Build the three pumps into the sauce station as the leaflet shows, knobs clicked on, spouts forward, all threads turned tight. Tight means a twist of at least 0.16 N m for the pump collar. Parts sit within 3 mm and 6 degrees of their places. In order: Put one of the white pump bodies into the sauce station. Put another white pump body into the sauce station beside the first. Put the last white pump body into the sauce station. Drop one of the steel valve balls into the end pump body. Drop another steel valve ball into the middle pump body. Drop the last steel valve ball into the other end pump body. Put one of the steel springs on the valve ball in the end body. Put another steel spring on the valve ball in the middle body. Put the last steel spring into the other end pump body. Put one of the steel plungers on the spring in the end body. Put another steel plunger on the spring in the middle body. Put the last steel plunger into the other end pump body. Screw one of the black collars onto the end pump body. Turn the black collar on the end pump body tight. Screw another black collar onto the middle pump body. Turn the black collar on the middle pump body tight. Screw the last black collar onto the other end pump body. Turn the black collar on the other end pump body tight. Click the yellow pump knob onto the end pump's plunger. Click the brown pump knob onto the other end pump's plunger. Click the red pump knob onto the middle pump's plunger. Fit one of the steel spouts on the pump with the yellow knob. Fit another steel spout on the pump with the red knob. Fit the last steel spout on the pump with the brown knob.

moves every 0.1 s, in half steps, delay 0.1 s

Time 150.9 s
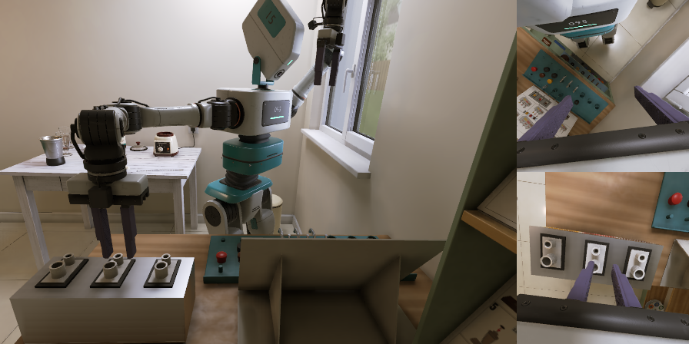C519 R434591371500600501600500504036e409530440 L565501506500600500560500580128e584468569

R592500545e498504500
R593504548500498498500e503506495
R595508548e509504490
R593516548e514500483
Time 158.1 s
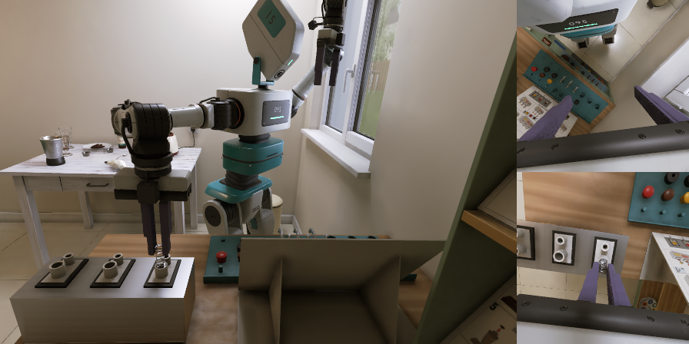C519 R453588368499600501600501503016e417530432 L565501505500600500560500580128e584468569

R500536500
R500524500
R500510500
hold
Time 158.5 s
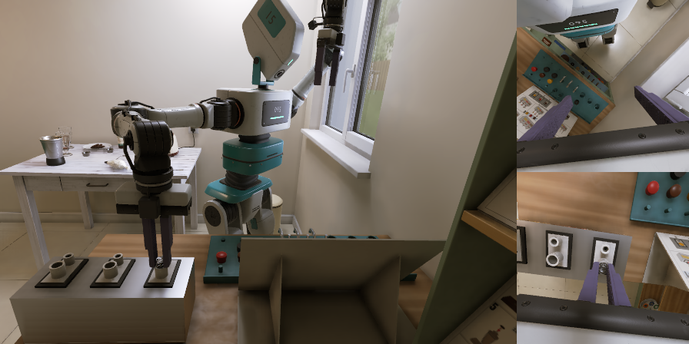C519 R453595368499600501600501503016e416530433 L565501505500600500560500580128e584468569

R500500500
hold
R500500500500500500520
hold
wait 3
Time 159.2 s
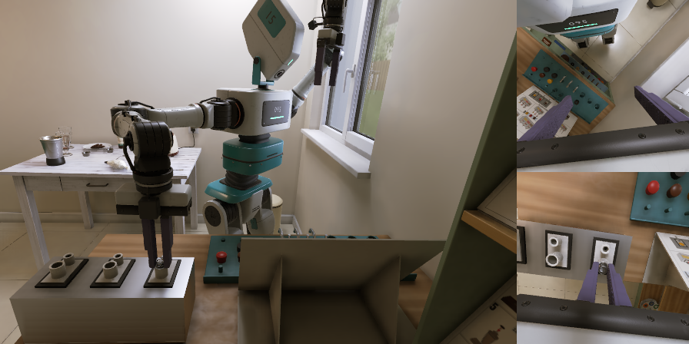C519 R453595368499600501600501503029e416530433 L565501505500600500560500580128e584468569

hold
hold
hold
R503484503
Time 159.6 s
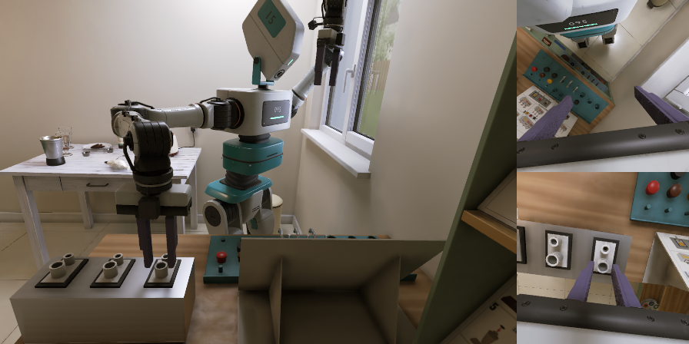C519 R453595368499600501600501503036e416530433 L565501505500600500560500580128e584468569

R513472507500500500492
R539478524
R568492541
R584502552500498500500
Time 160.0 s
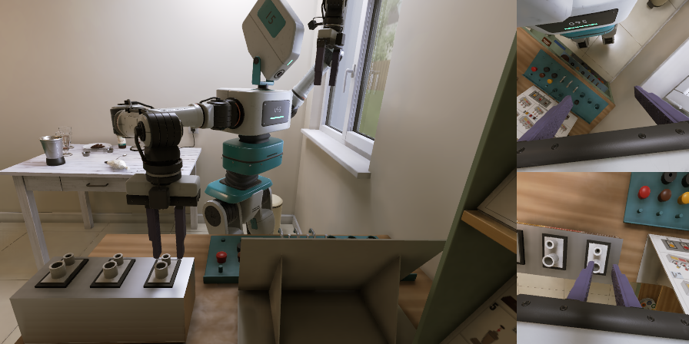C519 R459591372499600501600501503032e416530433 L565501505500600500560500580128e584468569

R589508557
R589512557
R589514557
R589514557
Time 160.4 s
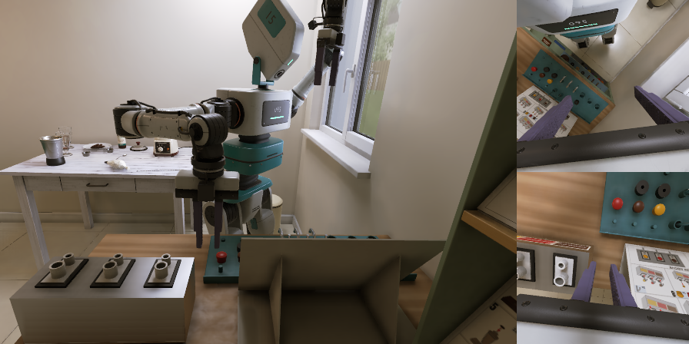C519 R478592384499600500600501504028e419530430 L565501506500600500560500580128e584468569

R591514555500498498500
R591512555
R589512557
R589514557e555498470 Le502500500
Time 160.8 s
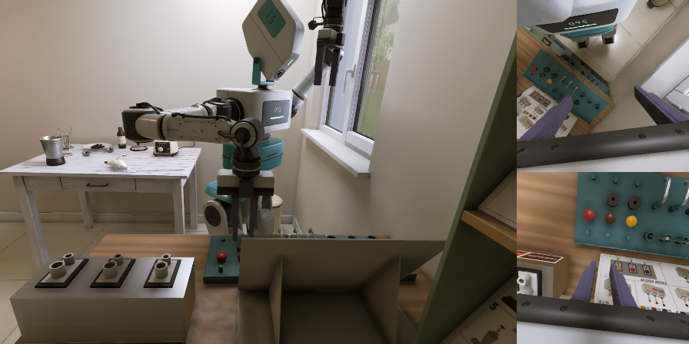C519 R498595396499600500600501504028e427531424 L565501505500600500560500580128e584468569

R589514555
R588510554
R582514553
R571510544500498498500
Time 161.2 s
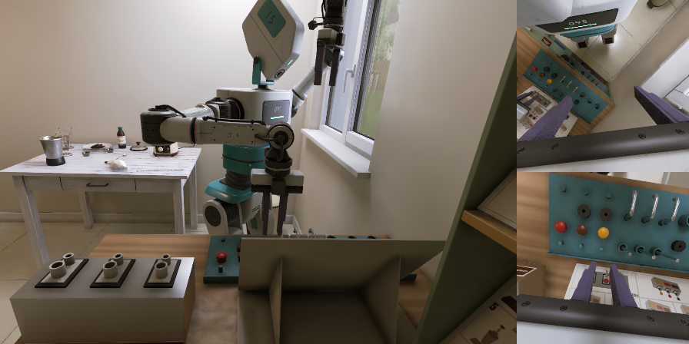C519 R517598409499600500600501505028e441531418 L565501505500600500560500580128e584468569

R555508534
R537506524
R521504513
R509500504
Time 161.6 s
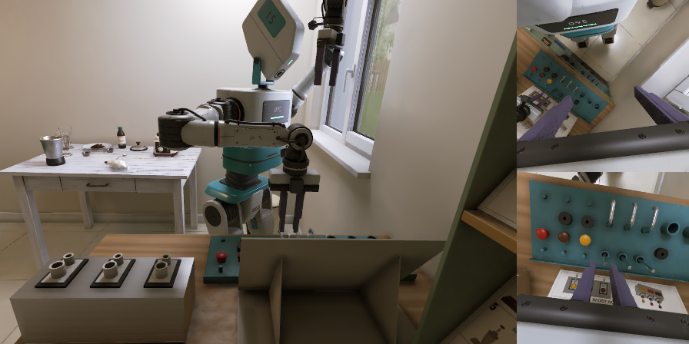C519 R528600415500600500600500505028e453532414 L565501506500600500560500580128e584468569

R502500500
R500500500
hold
R500502500
R500516500
R500530500e498502500
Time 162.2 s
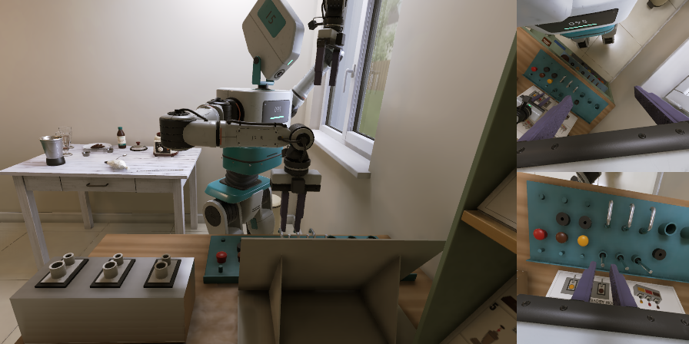C519 R529600416500600500600500505028e454532414 L565501505500600500560500580128e584468569

R500540500e500504500
R500542500e500508500
R500534500
R500522500
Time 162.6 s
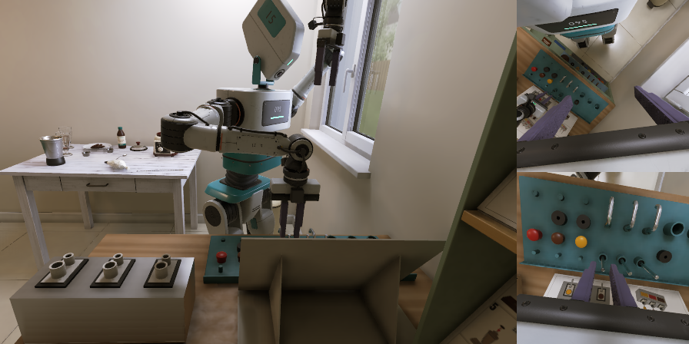C519 R529608416500600501600500505028e454533414 L565501505500600500560500580128e584468569

R500510500
hold
hold
R500500500498500500472
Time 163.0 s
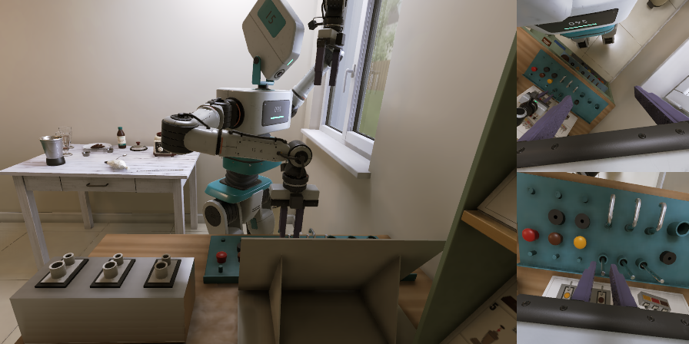C519 R529611416500600501600500505028e454534414 L565501506500600500560500580128e584468569

hold
R500500500500500500500
hold
hold
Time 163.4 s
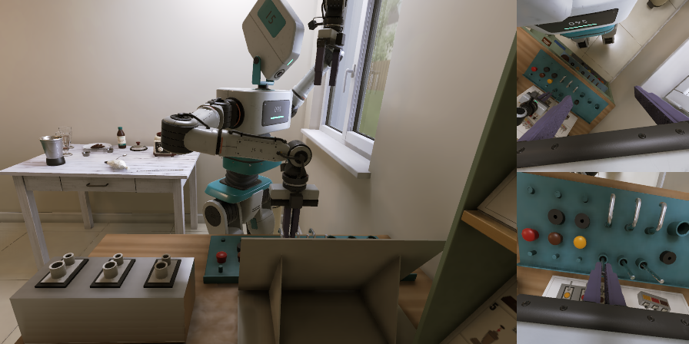C519 R529611416500600500600500505006e454534414 L565501506500600500560500580128e584468569

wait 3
R500482500
R498462500
R490442498
R477434492
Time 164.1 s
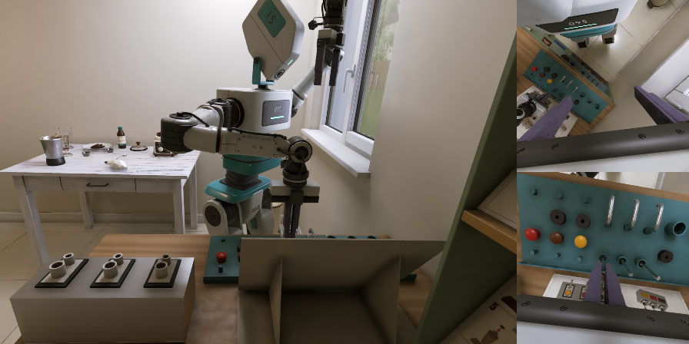C519 R529607416500600500600500505006e454533414 L565501505500600500560500580128e584468569

R446444478
R419456468
R408462465
R406464465
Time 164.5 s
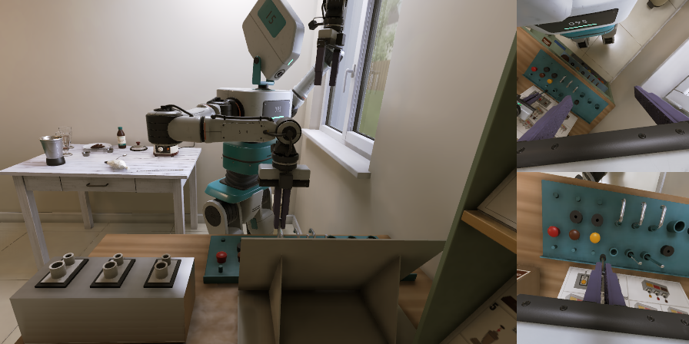C519 R518595411500600500600500505006e442530417 L565501505500600500560500580128e584468569

R404466464
R404464464
R404464462
R406464463
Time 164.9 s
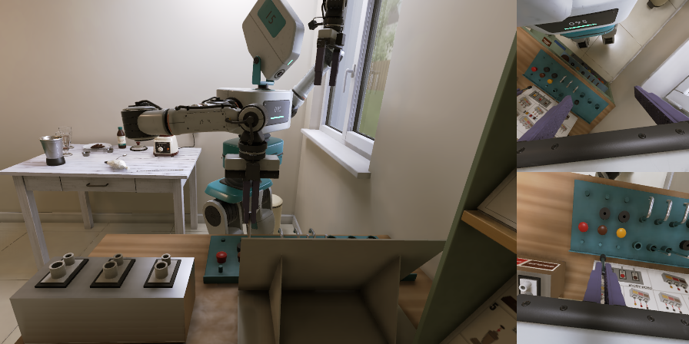C519 R497587403501600500600499505006e425530426 L565501505500600500560500580128e584468569

R406466465500502502500
R404466464e458508535
R402466462e467512535
R402470462e474512531
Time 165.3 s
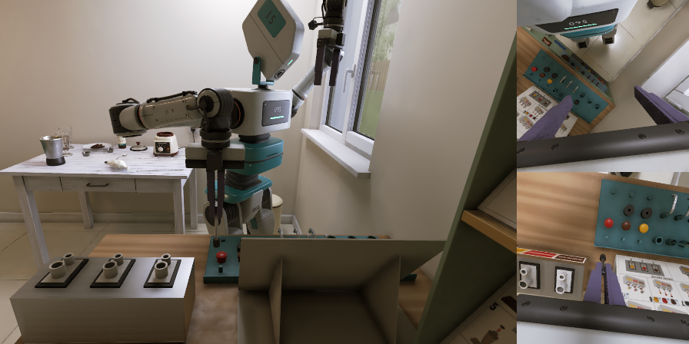C519 R476579396501600500600499505006e414530435 L565501506500600500560500580128e584468569

R402476462e475502527
R402482464e476486529 Le504496501
R400484463e476472529 Le504500501
R400484461e484464523
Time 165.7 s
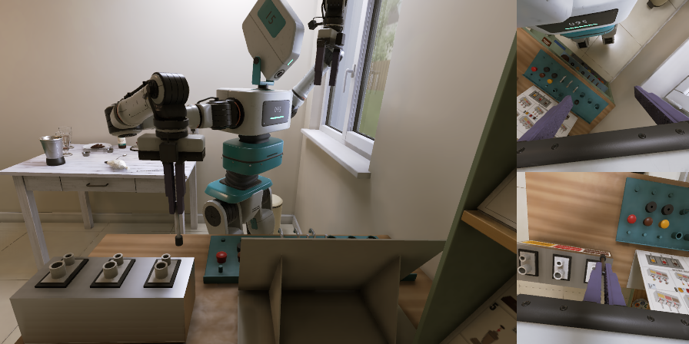C519 R455574387501600500600499505006e408531441 L565501505500600500560500580128e584468569

R401484459e487462521
R400484461e491456518
R400486461e498464510
R403492460e505484497
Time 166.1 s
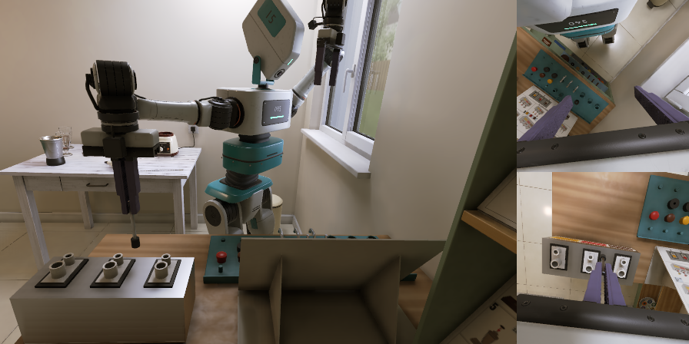C519 R433570379501600501600499505006e405522446 L565501505500600500560500580128e585468569

R403498458
R405506460500502502500
R419508468
R439506473
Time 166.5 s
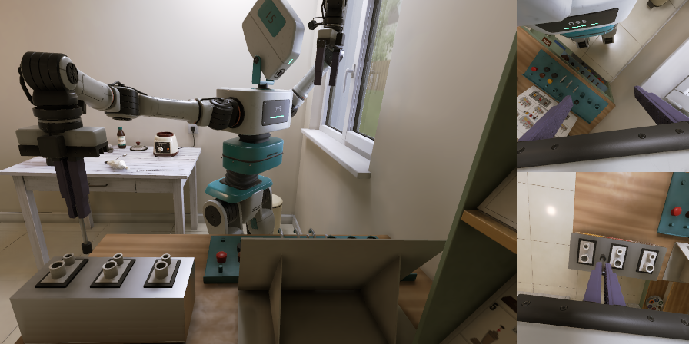C519 R411569371501600501600499504006e408520443 L565501505500600500560500580128e585468569

R460504480
R476504488
R489502493
hold
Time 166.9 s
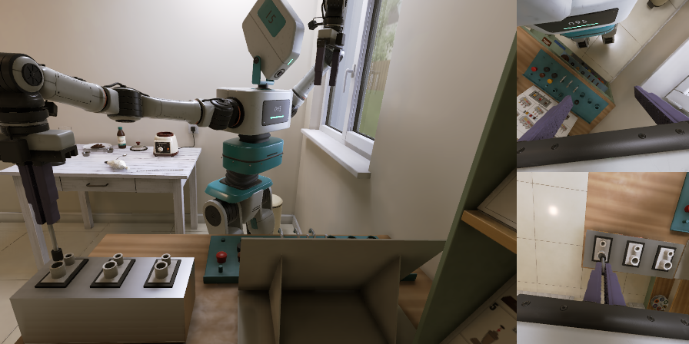C519 R401570367500600500600500504006e411521439 L565501505500600500560500580128e585468569

hold
hold
R500510500
R500520502
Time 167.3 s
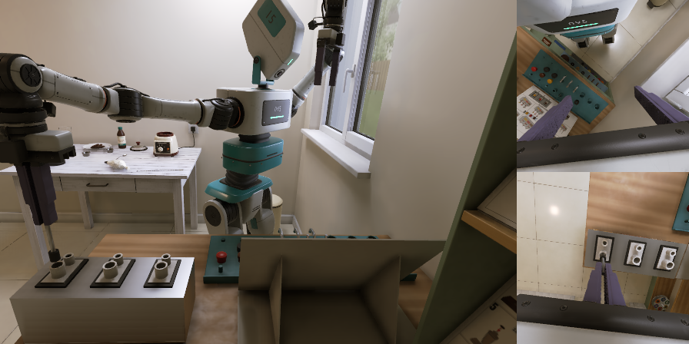C519 R401570366500600500600500504006e411521438 L565501505500600500560500580128e585468569

R500522502
R502522500
R502532500
R500542500
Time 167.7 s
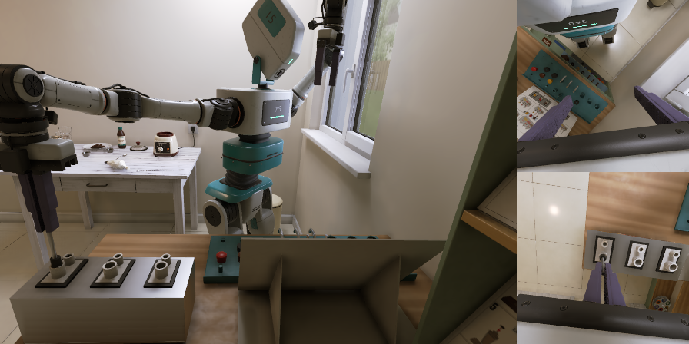C519 R401575367500600500600500504006e410522440 L565501505500600500560500580128e585468569

R498548500
R500548500
R502536500
R500522500
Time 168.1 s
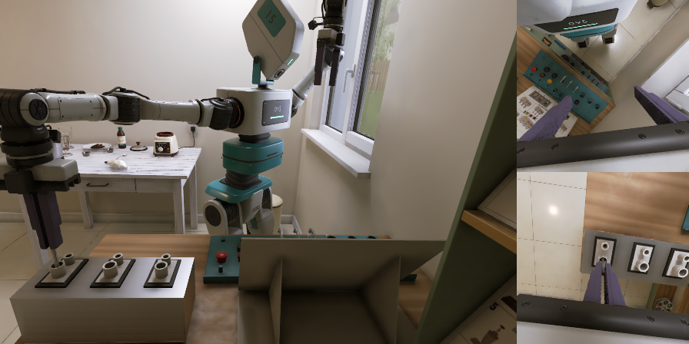C519 R401585366500600500600500504006e409523441 L565501505500600500560500580128e585468569

R500510500
R500504500
hold
hold
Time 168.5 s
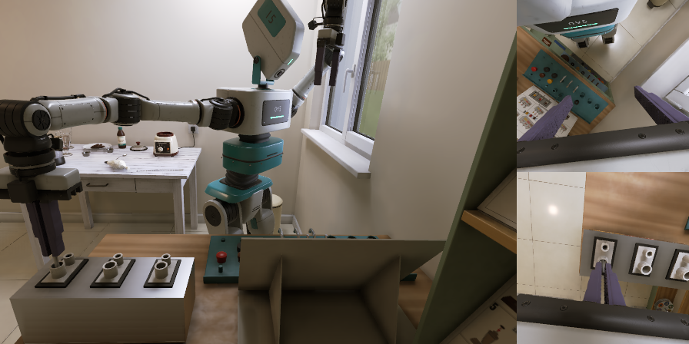C519 R401588367500600500600500504006e409523441 L565501506500600500560500580128e585468569

R500500500500500500522
hold
hold
hold
hold
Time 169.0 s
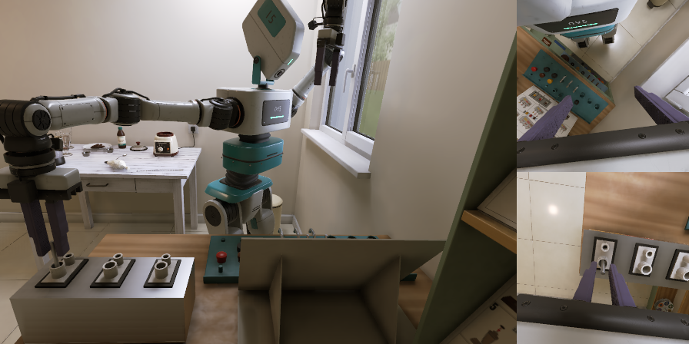C519 R401588367500600500600500504028e409523441 L565501506500600500560500580128e585468569

hold
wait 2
R500482500
R502464500
R513446505
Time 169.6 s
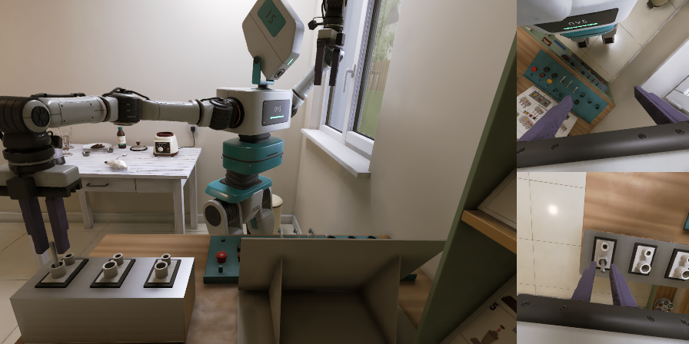C519 R401586366500600500600500504028e409523441 L565501505500600500560500580128e585468569

R529442509
R559464521
R587492532
R598510536
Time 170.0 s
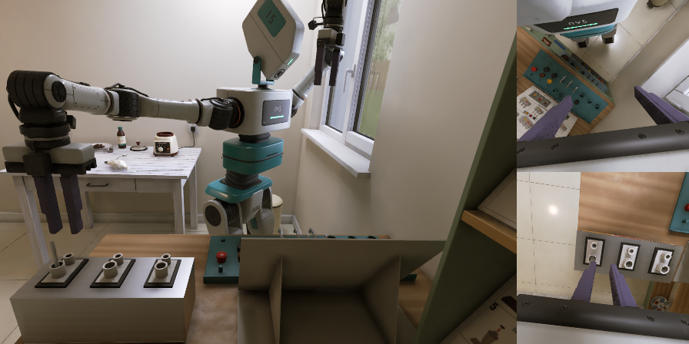C519 R410576370499600500600501504028e407521443 L565501505500600500560500580128e585468569

R601516535
R603520535
R601520535
R602520537
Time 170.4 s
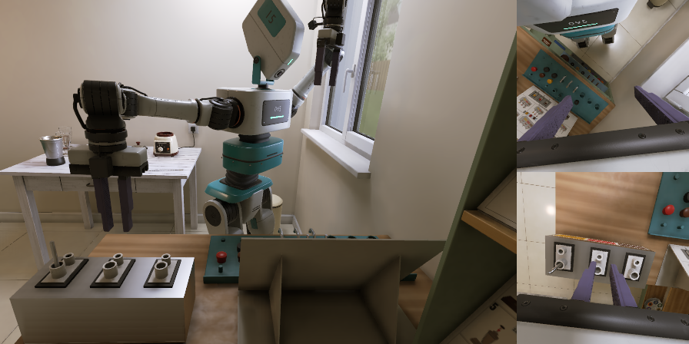C519 R432580377499600499600501504028e405521447 L565501505500600500560500580128e585468569

R602520537
R601520535502498499500
R601518535e519516472
R601518535
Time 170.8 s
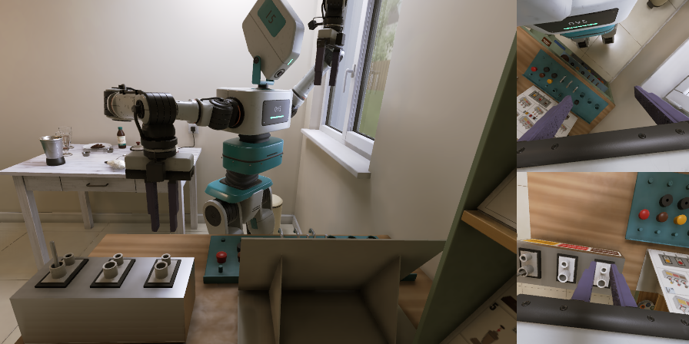C519 R454584385499600500600501504028e407521444 L565501506500600500560500580128e585468569

R599518535
R599518535
R601518535
R601518535
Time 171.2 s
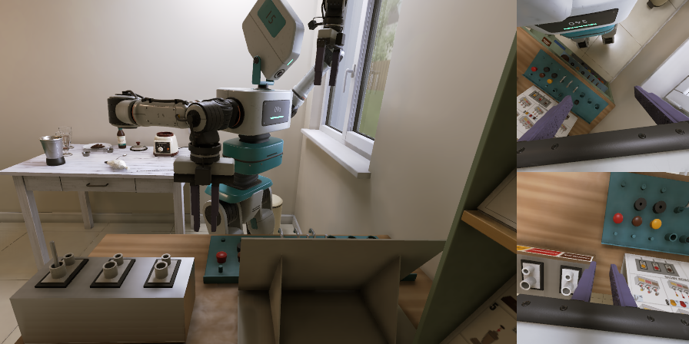C519 R476588393499600500600501504028e413525436 L565501506500600500560500580128e585468569

R599518535
R599518535
R599518535
R601518535
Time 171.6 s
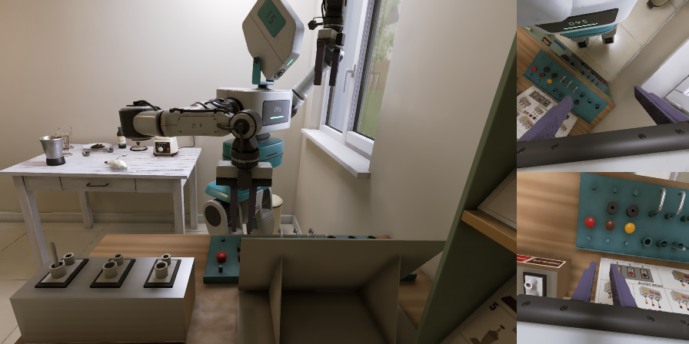C519 R497592400499600500600501504028e425530426 L565501506500600500560500580128e585468569

R601518535499498498500
R599518535
R599518535e587522472
R599518535
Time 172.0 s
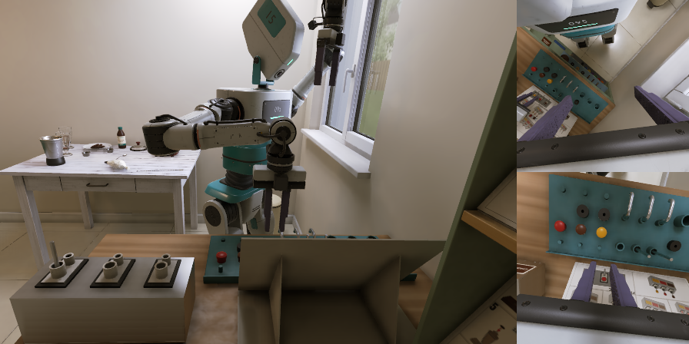C519 R519596408500600500600500505028e443537417 L565501505500600500560500580128e585468569

R593516533
R578514527
R561512521
R540508514
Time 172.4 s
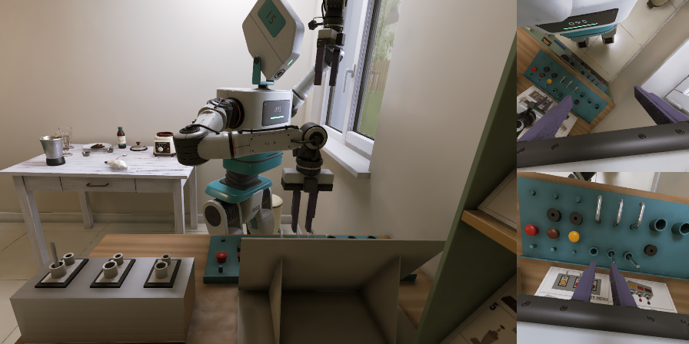C519 R538599415500600500600500505028e462541414 L565501505500600500560500580128e585468569

R525504508
R512502503
hold
hold
